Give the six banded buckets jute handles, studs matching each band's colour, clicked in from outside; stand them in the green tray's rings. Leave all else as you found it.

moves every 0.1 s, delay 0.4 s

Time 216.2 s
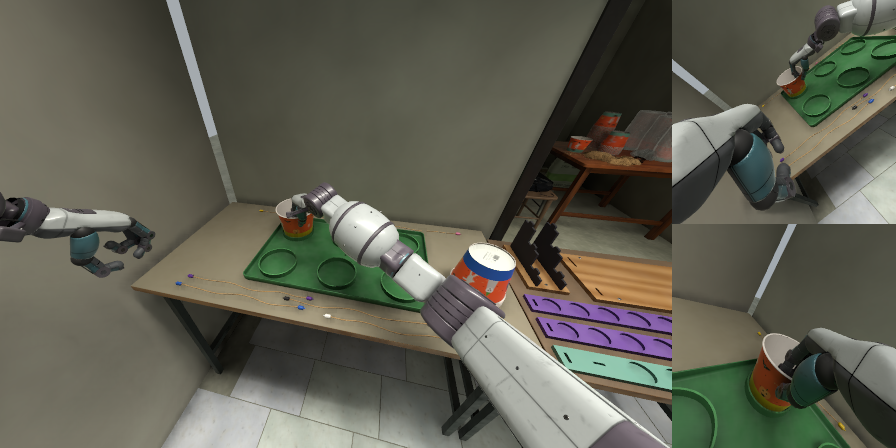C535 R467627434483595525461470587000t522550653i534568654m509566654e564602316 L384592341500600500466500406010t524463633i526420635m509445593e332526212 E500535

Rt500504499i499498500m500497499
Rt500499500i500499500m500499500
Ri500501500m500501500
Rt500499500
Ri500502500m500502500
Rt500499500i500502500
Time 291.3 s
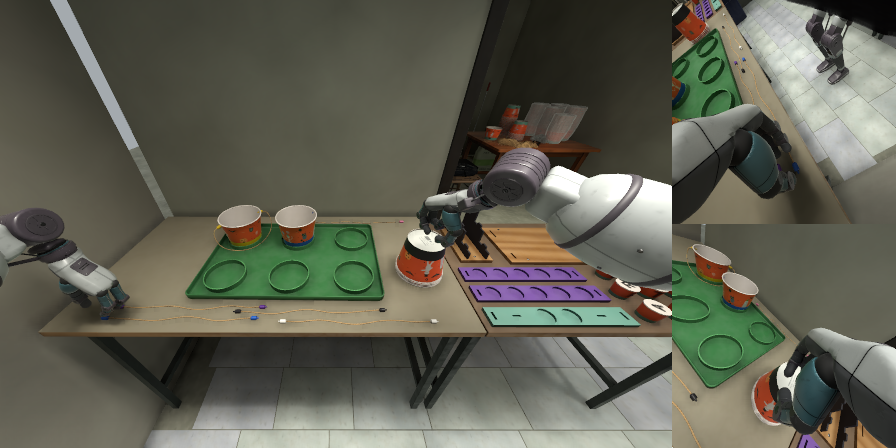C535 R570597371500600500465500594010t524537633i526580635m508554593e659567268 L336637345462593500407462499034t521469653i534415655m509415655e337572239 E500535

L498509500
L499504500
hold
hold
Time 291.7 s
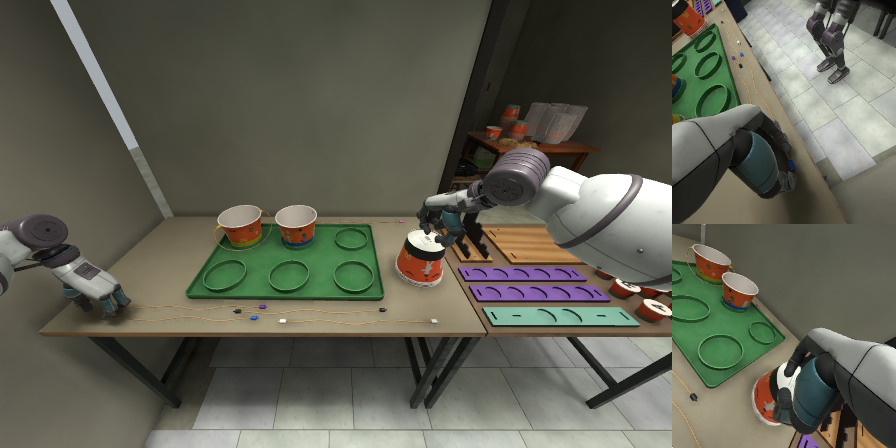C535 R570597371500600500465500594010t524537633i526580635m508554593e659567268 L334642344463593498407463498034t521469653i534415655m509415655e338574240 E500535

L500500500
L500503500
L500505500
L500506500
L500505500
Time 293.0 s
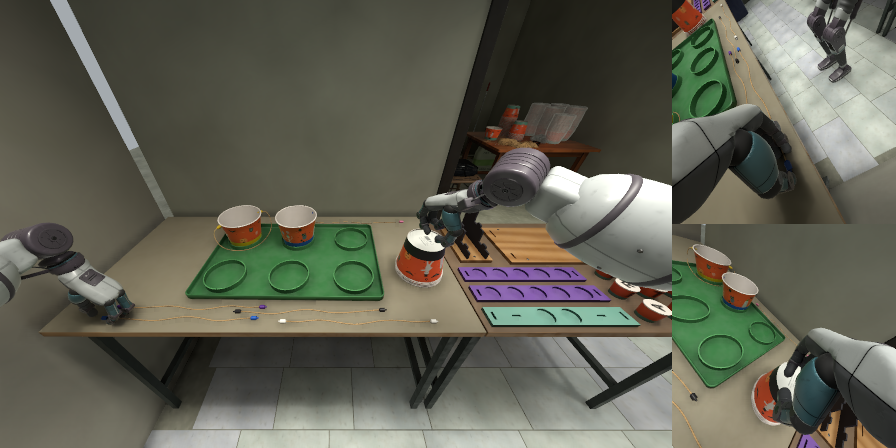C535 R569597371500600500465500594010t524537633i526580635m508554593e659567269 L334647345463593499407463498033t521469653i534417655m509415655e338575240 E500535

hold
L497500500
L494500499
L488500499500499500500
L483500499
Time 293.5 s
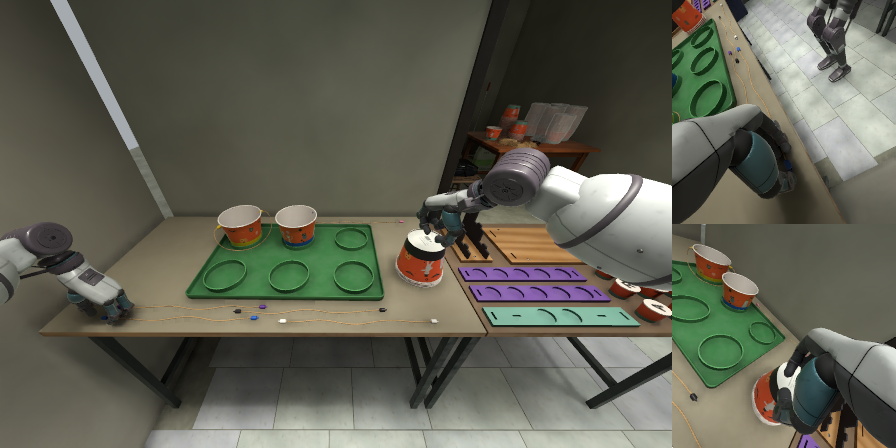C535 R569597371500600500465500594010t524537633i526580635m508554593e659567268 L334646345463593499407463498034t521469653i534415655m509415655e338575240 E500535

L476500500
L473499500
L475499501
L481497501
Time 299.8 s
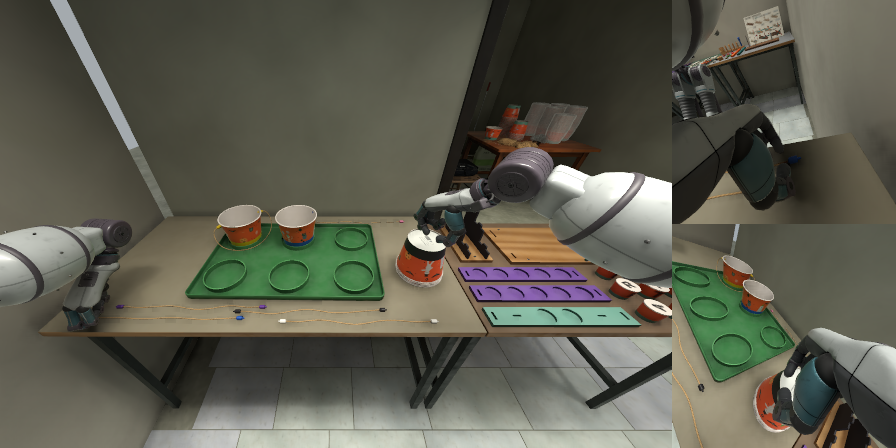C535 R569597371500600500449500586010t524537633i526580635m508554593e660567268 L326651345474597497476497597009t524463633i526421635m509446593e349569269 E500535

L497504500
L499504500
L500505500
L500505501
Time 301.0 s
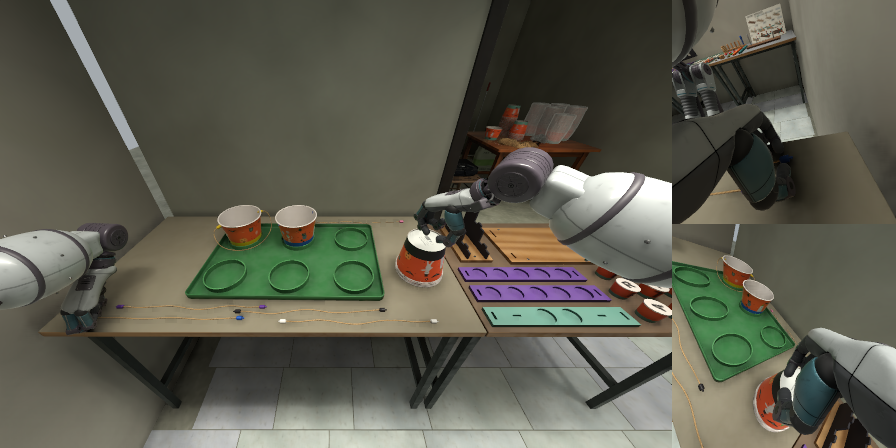C535 R569597371500600500450500586010t524537633i526580635m508554593e660567268 L323654344475597496473497596009t524463633i526421635m509446593e349570270 E500535

Lt500495500i501505500
Lt500495500
Li500505500
Lt500498500i500505500
Lt500498500
Lt500497500i501505500
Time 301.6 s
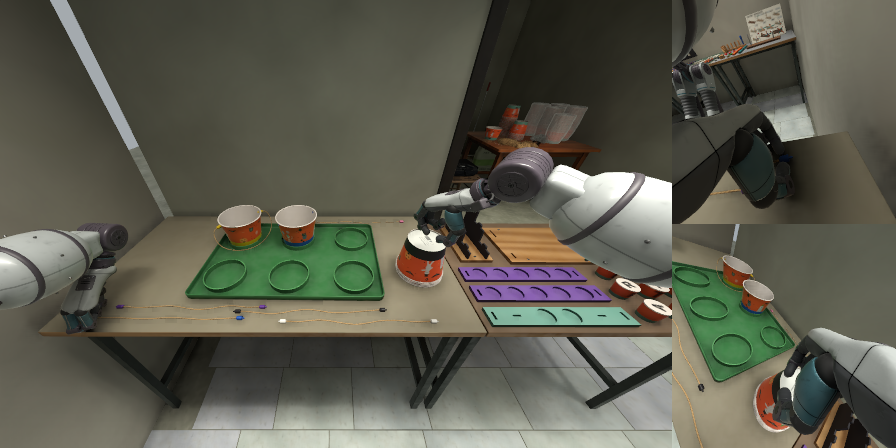C535 R569597371500600500450500586010t524537633i526580635m508554593e660567268 L323654344475597496473497596003t524459633i527425635m509446593e349570270 E500535

Lt500501500i500501500
Lt500498499i500502499m500500499
Lt500495497i501505497m500501496
Lt501492496i502508496
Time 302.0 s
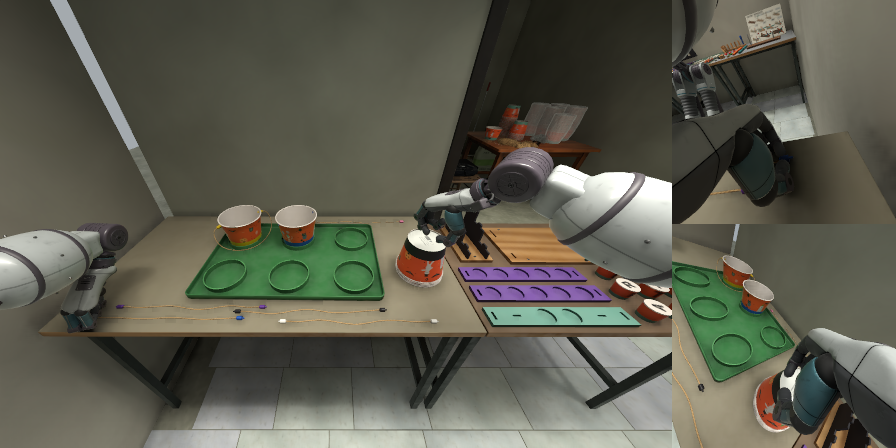C535 R569597371500600500450500586010t524537633i526580635m508554593e660567268 L323654344475597496473497596000t524457633i527429635m509446593e349570270 E500535

Lm500500496
Lt501492497i501508497m500500496
Lt500494498i500505498m500500496
Lt500496499i500503499m500500496
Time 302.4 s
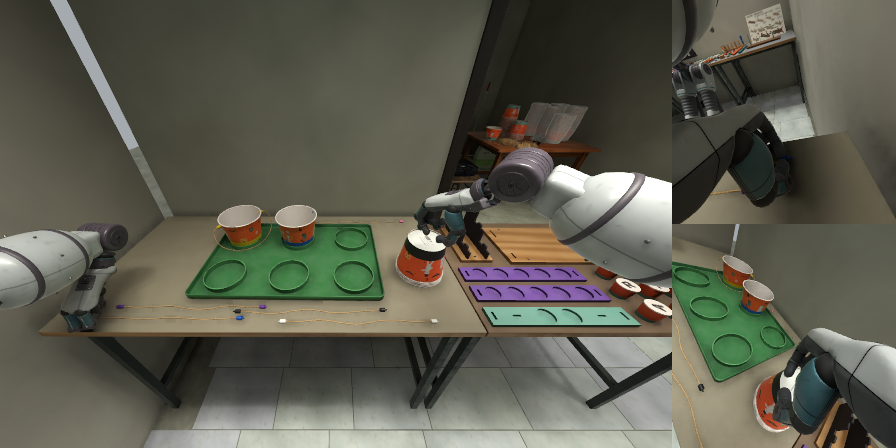C535 R569597371500600500450500586010t524537633i526580635m508554593e660567268 L323654344475597496473497596000t524456632i528431635m509446590e349570270 E500535

Lm500500496
Lm500500496
Lm500500496
hold
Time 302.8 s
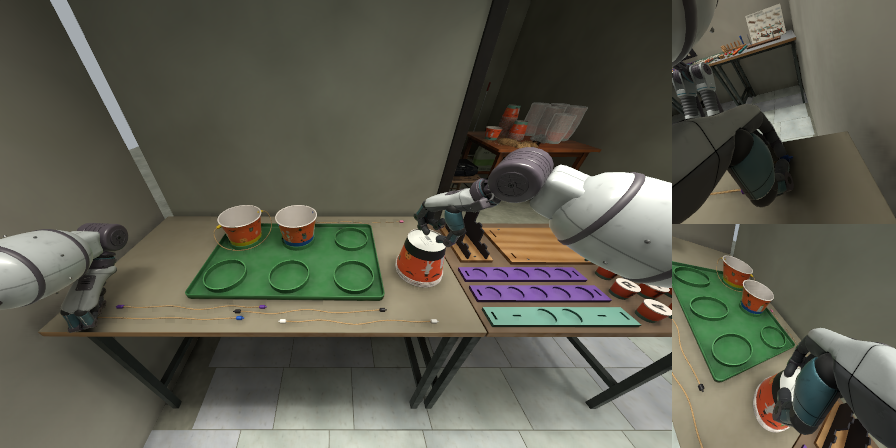C535 R569597371500600500450500586010t524537633i526580635m508554593e660567268 L323654344475597496473497596000t524456633i527431635m509446585e349570270 E500535

Lm500499498
hold
hold
R498499500501500499500 L501495499
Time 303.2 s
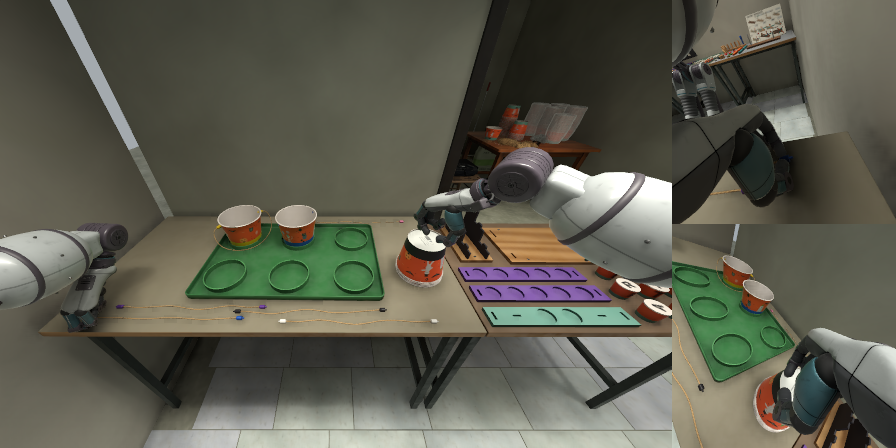C535 R569597371500600500450500586010t524537633i526580635m508554593e660567268 L323654344475597496473497596000t524456633i527431635m509446580e349570270 E500535

R497498500502499498500 L504488499
R494496499503498497500 L512478500e494485495
R492495499504498496500 L522470499e492479495
R491494500504498495500 L534463499500499500500t501496498m500499499e492475494
R490494500504498494500 L544460498500498500500t501495498i501504498e493473496
R491494500505498495500 L547461499498495502500t501494497i501505497e498469503
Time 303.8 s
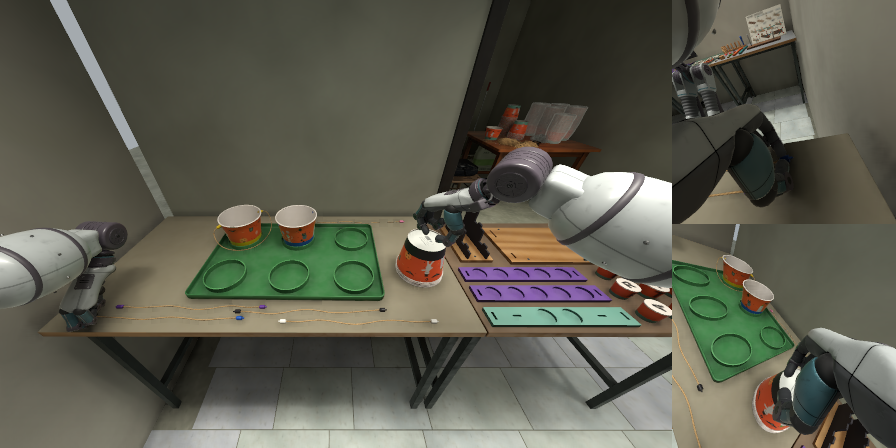C535 R569597371501600502449499586010t524537633i526580635m508554593e659567268 L324650344475597496473497596000t524456633i527431635m509445580e348567269 E500535

R492495499505498495500 L548464499497491504500t501493497i501506497e502468510
R491494500504498495500 L551464500496485507500t501492496i501507496e507467517
R490495500504498495500 L555463500495479510500t501491496e511467521
R490494500505498494500 L556462502494475512500e516468527
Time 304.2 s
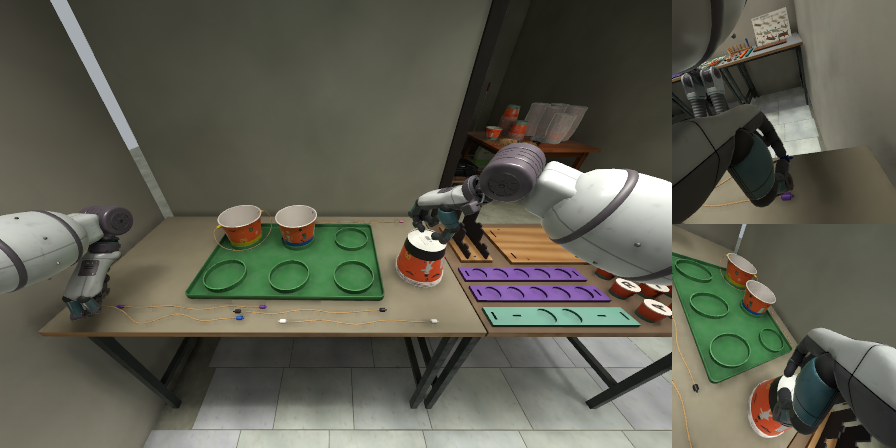C535 R565594371509599508446498584010t524537633i526580635m508554593e657566272 L340635344474596497472496596000t524456633i528431635m509444579e345556267 E500535

R490494499505498494500 L556462502493474512500i501508496e517473525
R490493500505498494500 L556462502491474512500e519475525
R490495499505498495500 L555463501490473511500e519478524
R490495499505498495500 L555463502489473510500e518482521
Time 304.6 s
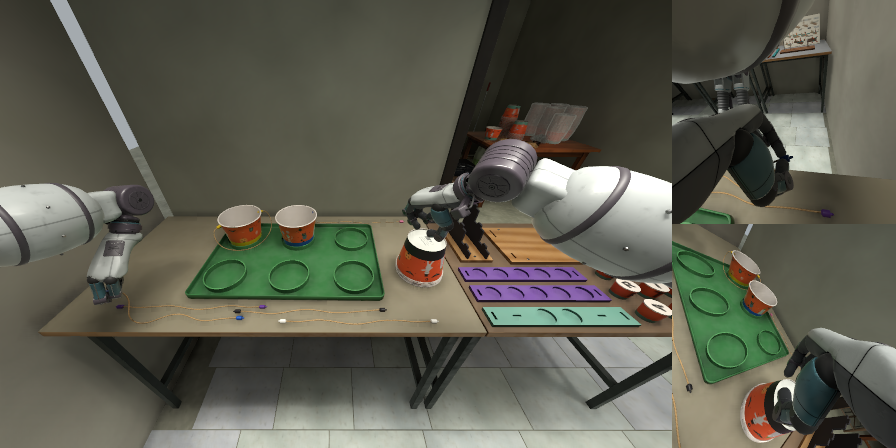C535 R561592372516598515443496582010t524537633i526580635m508554593e655566275 L361619343464592484450495587000t525456633i527431635m509444579e349542275 E500535

R490493500505498494500 L554462503488473509500e517486519
R490494500505498494500 L554463502488473508500e514489515
R489494499505497495500 L553463502487474507500e512489512
R490494499505498495500 L553463501486474505500e509490508
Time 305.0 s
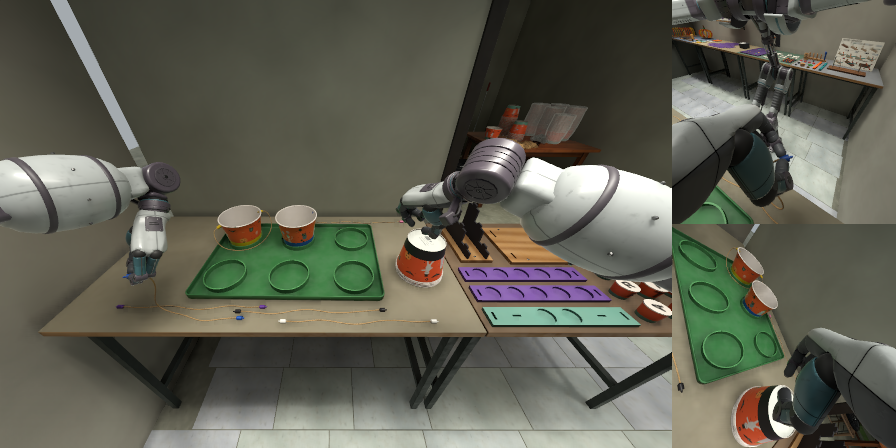C535 R557589371523595523440495580010t524537633i526580635m508554593e653566278 L384602343459581458423493563000t525455633i527431635m509444579e357532285 E500535

R491495499505498495500 L552464501485473504500e504498504
R490493500506498495500 L551461501486473503500e499498499
R490496499505497495500 L548463500485473502500e495496495
R491494499505498495500 L538458500486474500500e489499488
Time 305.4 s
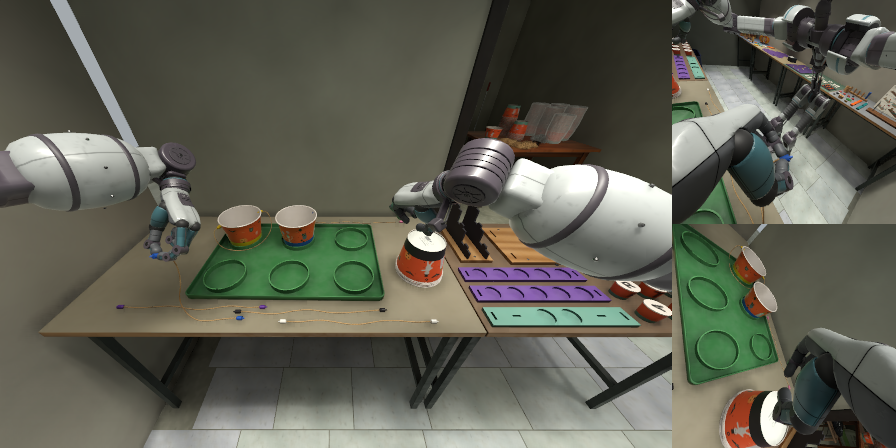C535 R553586372530590531437494578010t524537633i526580635m508554593e651566282 L408586342470567431406491532000t525455633i527431635m509444579e362527291 E500535

R492494499505498495500e498500505 L525456500486475498500e481514481
R491495499505498496500 L514453500486476497500e476531476
R490495500505498496500 L504449500487476497500e475538474
R491496500505498496500 L498448501487477496500e477539473
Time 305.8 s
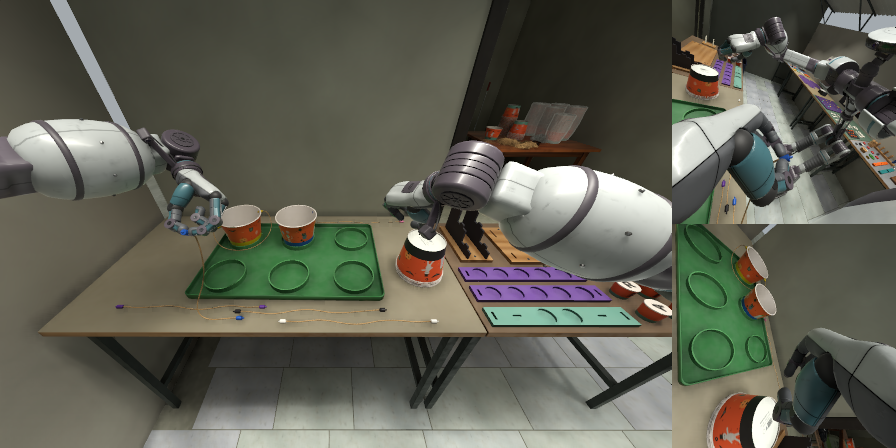C535 R550584372535585539434493575010t524537633i526580635m508554593e648566285 L430569342497549413401489497000t525455633i527431635m509444579e361526289 E500535

R492496499505498495500 L500447505487477495500e482534476
R492494499505498495500 L506445511488477495500e489527484
R491494500506498495500 L513448519489479494500e496517493
R491496500505498495500 L519455525490481493500e501512501
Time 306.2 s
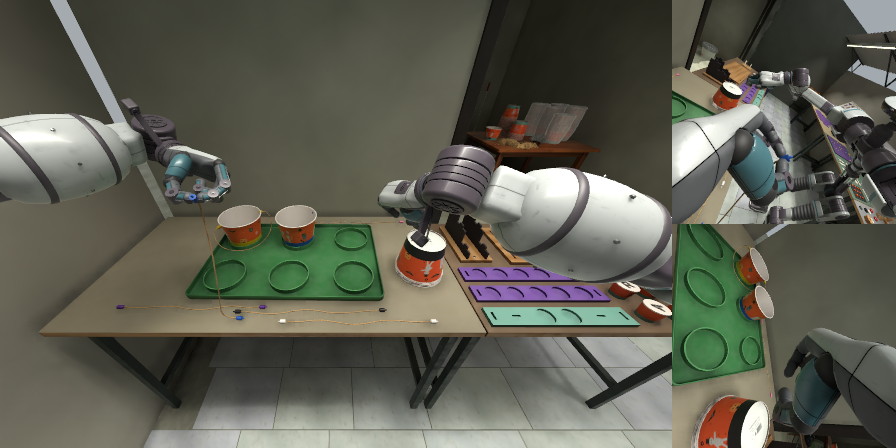C535 R546582372539580546432491573010t524537633i526580635m508554593e646566288 L437547342528533410406489467000t525455633i527431635m509444579e352540279 E500535

R491495500505498495500 L523458529491482493500e506515508
R489496500506498495500 L524459531492482493500e510521513
R482496500507498495500 L524459530492482492500e513526515
R473498500506497495500 L524459529492482492500e516526518
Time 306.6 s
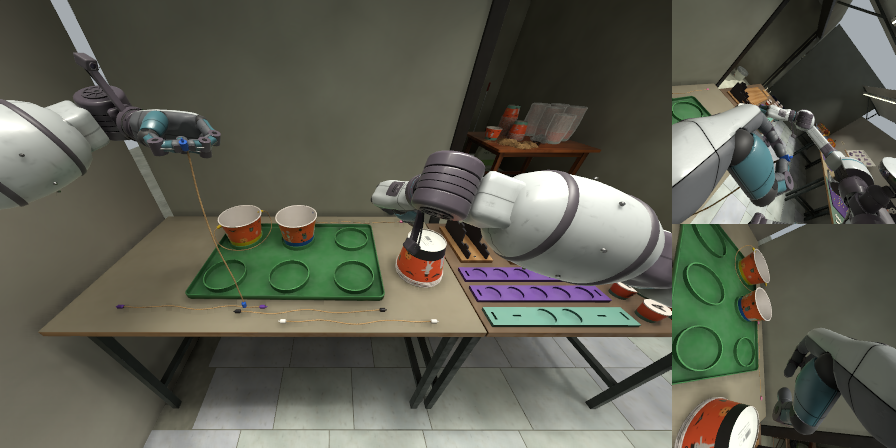C535 R543579372543573554429490570010t524537633i526580635m508554593e643566291 L441525348556516419419488442000t525455633i527431635m509444579e350547276 E500535

R460499501507497494500 L523458530493482491500e519528519
R450501502508497494500 L523458530494482491500e522523522
R442501502509497494500 L524459530495482490500e517509518
R440501502509497494500 L524458529495482490500e510495512
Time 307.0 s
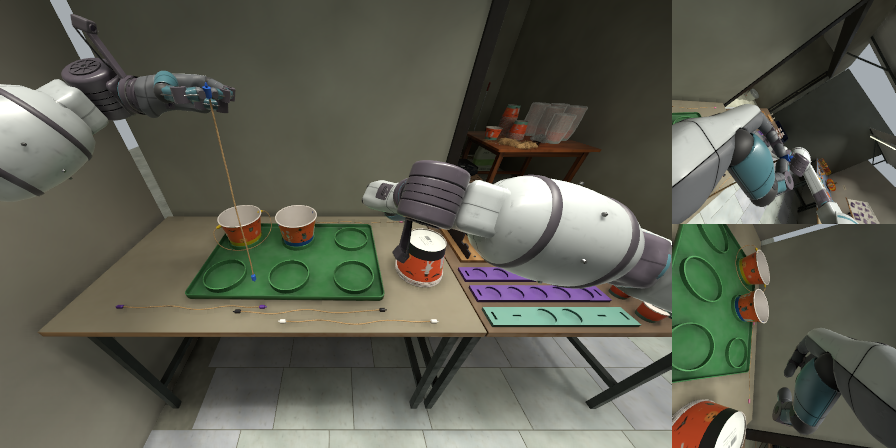C535 R536577372546565561426490567010t524537633i526580635m508554593e637567297 L452506361575502434435488425000t525455633i527431635m509444579e355556283 E500535

R439502501509497494500 L523460527495482490500e506487509
R440502501510496494500 L522462524496484491500e504483507
R440502501510496494500 L517472519497487493500
R441502502509496494500e445500522 L511482514498491495500
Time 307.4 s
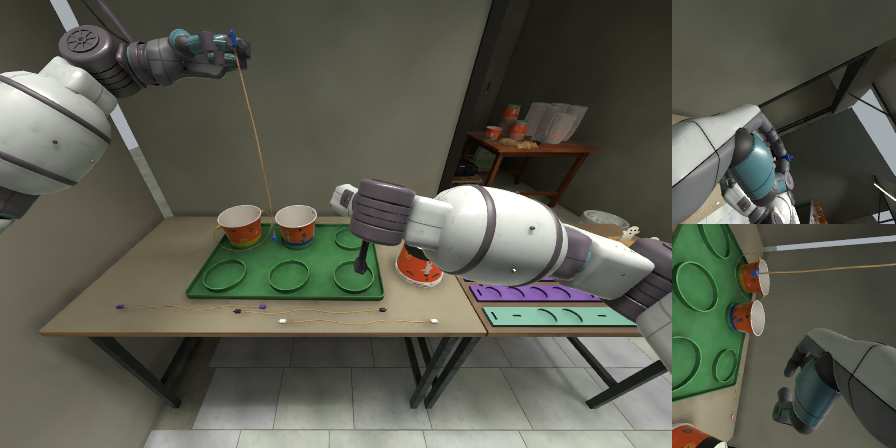C535 R515576373548553570422489562010t524537633i526580635m508554593e617569311 L463488374588487454453489412000t525455633i527431635m509444579e363560291 E500535

R442502502508496494500e447498518 L505492508
R447501502508497495500e452498514 L501497503499497499500
R460501501506497496500e464499509 Lt501493497i501507496
R474501500504498497500e477499505 Lt501496498i501505498
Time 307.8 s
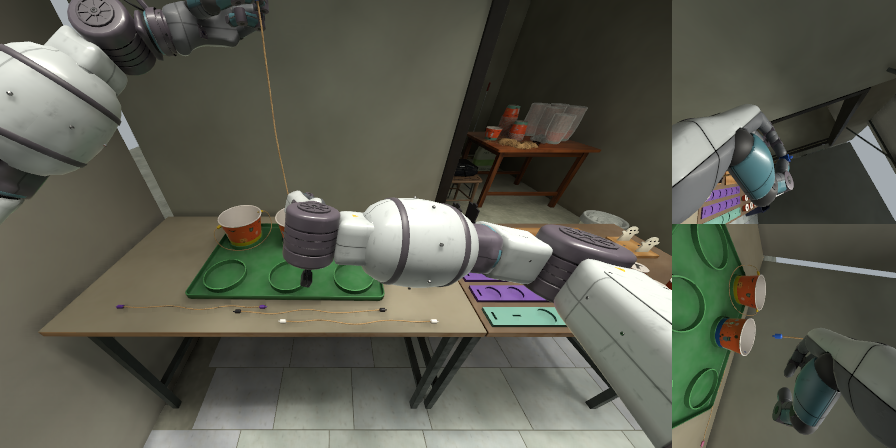C535 R489577374549538578419488557010t524537633i526580635m508554593e593571323 L471474384593476473469489406000t525455633i527431635m509444579e365554295 E500535

R489500500e490499502 Lt501496499i501504499
hold
Li501504498
R500500500
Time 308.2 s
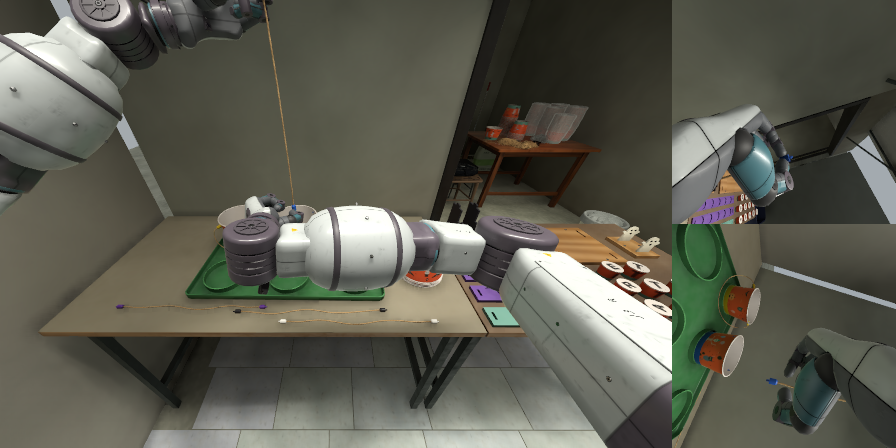C535 R469577375548527583416488553010t524537633i526580635m508554593e577570327 L472472385594474476472488405000t525456633i527431635m509444579e365553294 E500535

hold
hold
L499500500
R500500500 L499500500
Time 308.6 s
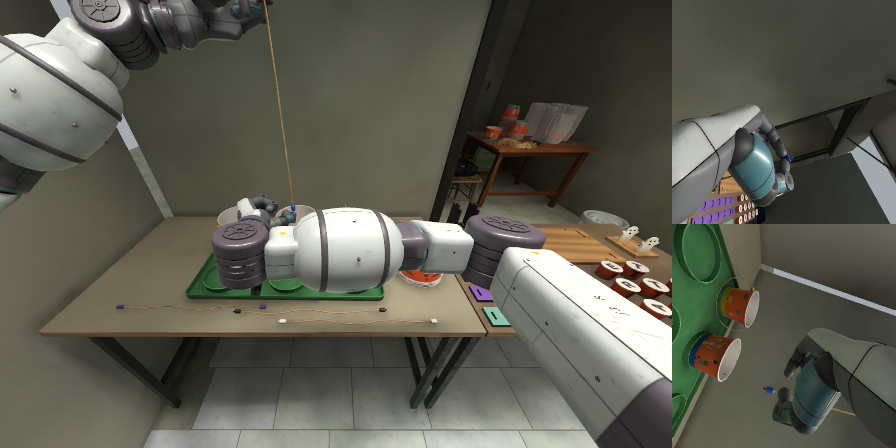C535 R468577375548526584415488552010t524537633i526580635m508554593e576570327 L472472385594475476472488405000t525456633i528431636m509444579e364553294 E500535

hold
hold
hold
hold
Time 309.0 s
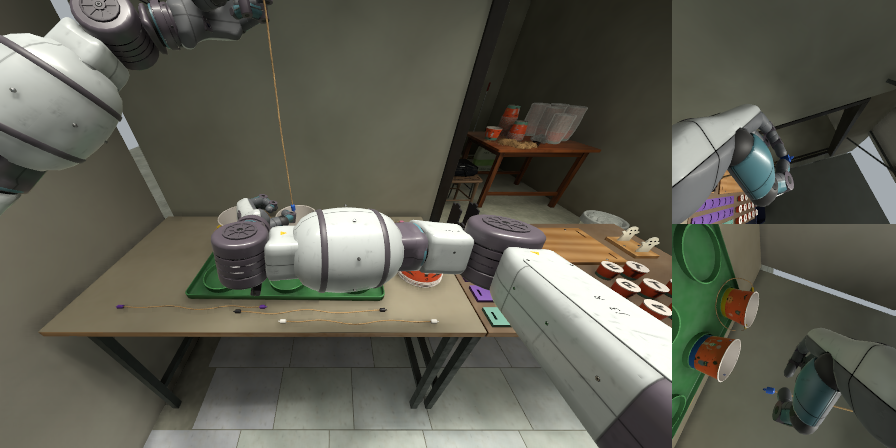C535 R467577375548526584415488552010t524537633i526580635m508554593e576570327 L472472385594474476473488405000t525456633i528431636m509444579e364553294 E500535

hold
hold
hold
hold
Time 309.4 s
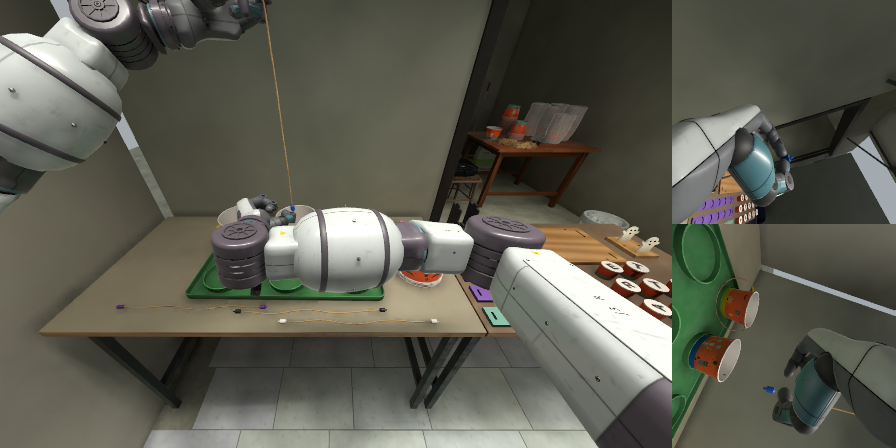C535 R467577375548526584415488552010t524537633i526580635m508554593e576570327 L472472385594474476473488405000t525456633i528431636m509444579e364553294 E500535

hold
hold
hold
hold
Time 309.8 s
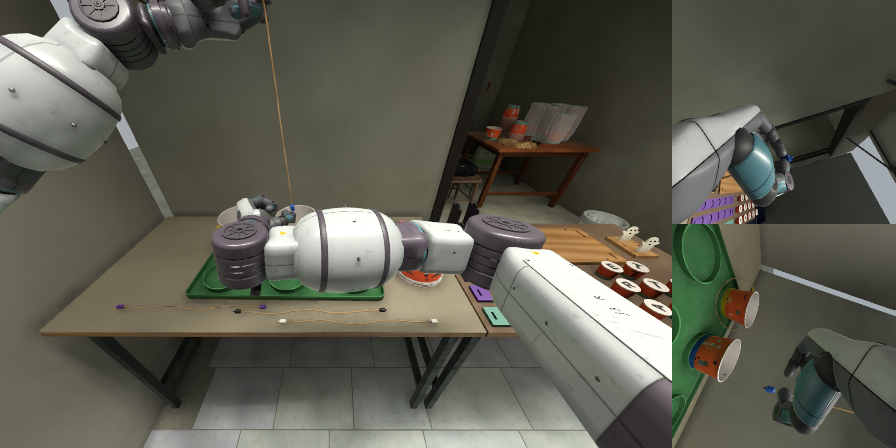C535 R467577375548526584415488552010t524537633i526580635m508554593e576570327 L472472385594474476473488405000t525456633i528431636m509444579e364553294 E500535

hold
R502502505
R505504511
R508506517
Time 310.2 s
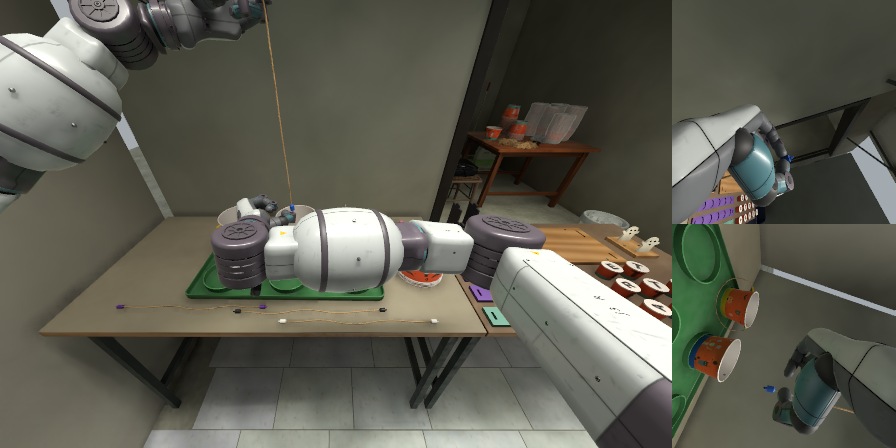C535 R467577375548526584415488552010t524537633i526580635m508554593e576570327 L472472385594474476472488405000t525456633i528431636m509444579e364553294 E500535

R510507520
R509506520e511499498
R506504517e508498499
R502502512e504499500
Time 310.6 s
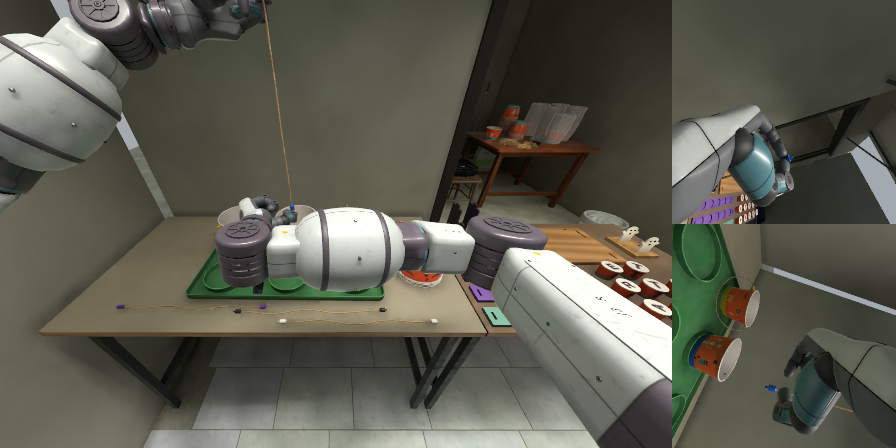C535 R469578378548526584415488552010t524537633i526580635m508554593e578571327 L472472385594474476473488405000t525456633i528431636m509444579e364553294 E500535

R501502507e503500500
R501500504
hold
hold
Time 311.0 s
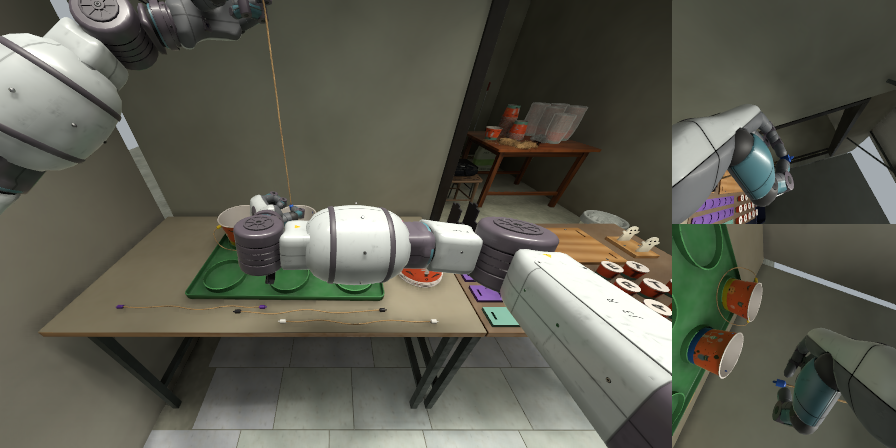C535 R472580386548526584416488552010t524537633i526580635m508554593e581571326 L472472385594475476473488405000t525456633i528431636m509444579e364553294 E500535

hold
hold
hold
hold
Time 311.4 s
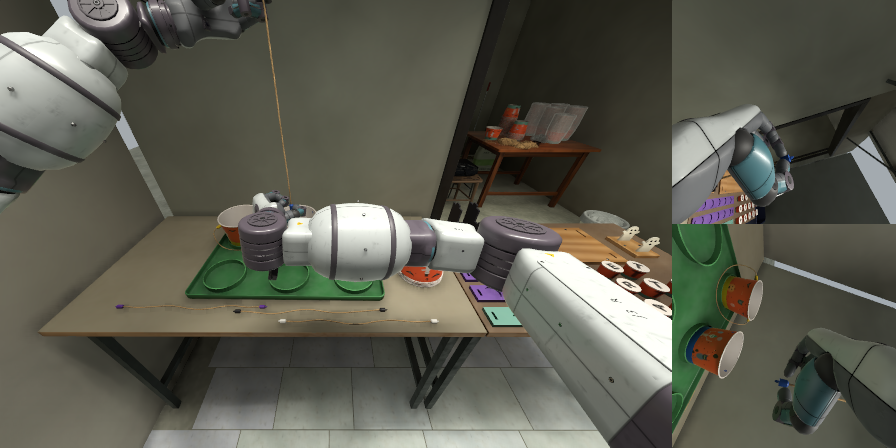C535 R472580388548526584415488552010t524537633i526580635m508554593e581570326 L472472385594475476473488405000t525456633i528431636m509444579e364553294 E500535

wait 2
Rt500504500i500496500
R499500500t500505500i501495500
Ri501495500
Rt500503500i501495500
Rt500502500i500495500
Rt500502500i500495500
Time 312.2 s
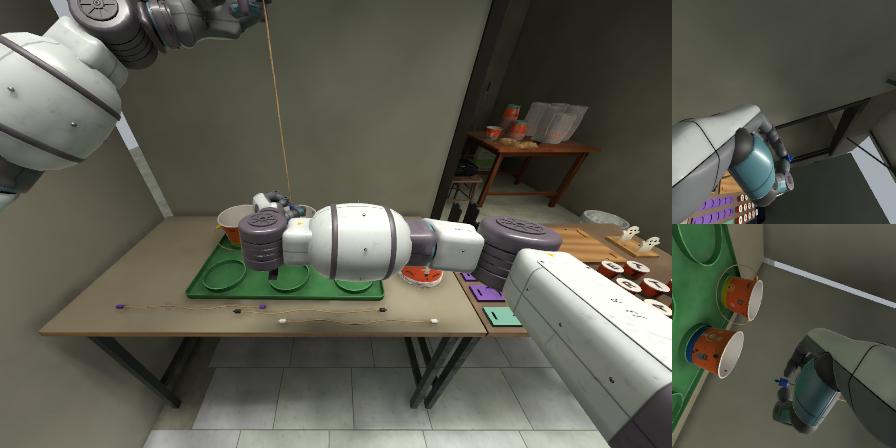C535 R472580388548526584415488552006t524539633i526577635m508554593e581570326 L472472385594475476472488405000t525456633i528431636m509444579e364553294 E500535

Rt500503500i500495500
Rt500500499i500498499
Rt501504498i501496497m500500497
Rt501507496i502493495m500499496
